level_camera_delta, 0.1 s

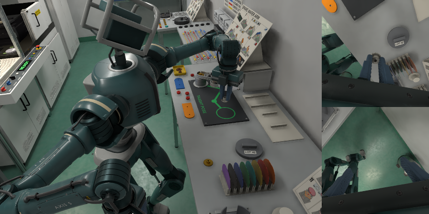R -120 574 273, 0 100 0, -41 0 -91, 110. L 218 576 812, -1 100 -2, 79 -1 -61, 16. Base. Camera 837, -5 60 80, 100 9 0

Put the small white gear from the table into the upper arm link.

R499500500500500500500 L499500500500500500492 B489516570
